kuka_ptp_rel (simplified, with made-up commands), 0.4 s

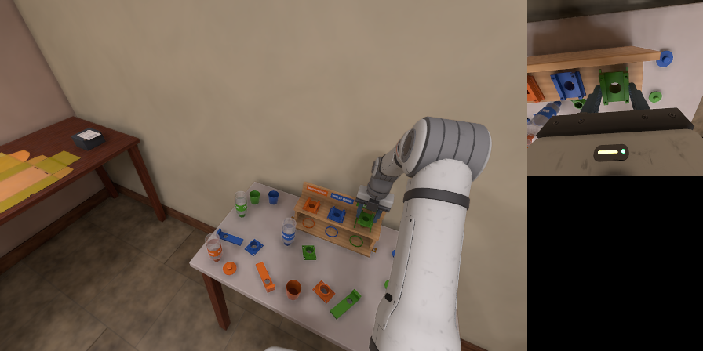R joints 9 45 92 -1 43 8, 642 -99 169, 0 -1 -100, -28 -96 1, 49. Torso joints 576. Base. Camera 7 166 856, 75 14 -65, 19 -98 0

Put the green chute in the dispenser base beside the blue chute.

PTP_REL {A1 0.06, A2 2.18, A3 -0.09, A4 -0.04, A5 -2.09, A6 0.00}
GRIP(39.1)
